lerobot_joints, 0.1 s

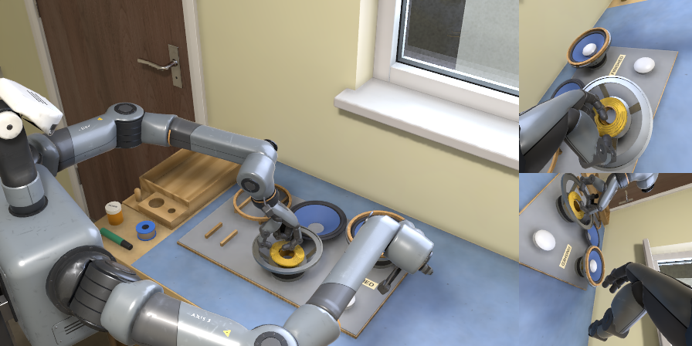R joints 46 70 -37 85 101 -45 -77, 718 -349 188, 62 -11 -78, 23 97 5, 67, tips 17 5 124, 27 88 125, 6 89 125, -13 40 66. L joints 78 32 -76 73 -105 69 -134, 563 -49 84, -34 3 -94, -91 22 34, 14, tips 17 -25 108, 26 -67 109, 6 -44 72, -13 -41 63. Torso joints 636. Base. Camera -146 -1007 1193, 46 66 -59, 80 -60 -4
{"right_j1.pos": 45.6, "right_j2.pos": 70.3, "right_j3.pos": -37.1, "right_j4.pos": 84.9, "right_j5.pos": 101.1, "right_j6.pos": -45.4, "right_j7.pos": -77.1, "right_grip.pos": 70, "right_thumb_x.pos": 16.9, "right_thumb_y.pos": 5.0, "right_thumb_z.pos": 124.0, "right_index_x.pos": 27.3, "right_index_y.pos": 88.1, "right_index_z.pos": 124.8, "right_middle_x.pos": 5.6, "right_middle_y.pos": 88.8, "right_middle_z.pos": 124.6, "right_ring_x.pos": -13.1, "right_ring_y.pos": 40.0, "right_ring_z.pos": 66.2, "left_j1.pos": 78.3, "left_j2.pos": 32.4, "left_j3.pos": -75.9, "left_j4.pos": 72.9, "left_j5.pos": -104.6, "left_j6.pos": 68.7, "left_j7.pos": -134.3, "left_grip.pos": 14, "left_thumb_x.pos": 17.0, "left_thumb_y.pos": -24.9, "left_thumb_z.pos": 107.7, "left_index_x.pos": 25.8, "left_index_y.pos": -66.9, "left_index_z.pos": 108.8, "left_middle_x.pos": 5.6, "left_middle_y.pos": -43.7, "left_middle_z.pos": 71.8, "left_ring_x.pos": -13.2, "left_ring_y.pos": -40.7, "left_ring_z.pos": 63.5, "t1.pos": 635.5, "forward.pos": 0.0, "left.pos": 0.0, "turn_left.pos": 0.0}

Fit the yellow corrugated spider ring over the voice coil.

{"right_j1.pos": 45.6, "right_j2.pos": 70.3, "right_j3.pos": -37.1, "right_j4.pos": 84.9, "right_j5.pos": 101.1, "right_j6.pos": -45.4, "right_j7.pos": -77.1, "right_grip.pos": 70, "right_thumb_x.pos": 17.1, "right_thumb_y.pos": 5.0, "right_thumb_z.pos": 124.1, "right_index_x.pos": 27.2, "right_index_y.pos": 88.1, "right_index_z.pos": 124.8, "right_middle_x.pos": 5.6, "right_middle_y.pos": 89.0, "right_middle_z.pos": 124.6, "right_ring_x.pos": -13.1, "right_ring_y.pos": 40.0, "right_ring_z.pos": 66.1, "left_j1.pos": 78.7, "left_j2.pos": 34.3, "left_j3.pos": -75.7, "left_j4.pos": 76.5, "left_j5.pos": -107.2, "left_j6.pos": 65.0, "left_j7.pos": -136.0, "left_grip.pos": 14, "left_thumb_x.pos": 17.1, "left_thumb_y.pos": -25.5, "left_thumb_z.pos": 107.9, "left_index_x.pos": 25.5, "left_index_y.pos": -66.5, "left_index_z.pos": 109.1, "left_middle_x.pos": 5.6, "left_middle_y.pos": -43.8, "left_middle_z.pos": 73.6, "left_ring_x.pos": -13.3, "left_ring_y.pos": -40.2, "left_ring_z.pos": 65.6, "t1.pos": 635.5, "forward.pos": -0.1, "left.pos": 0.0, "turn_left.pos": 0.0}
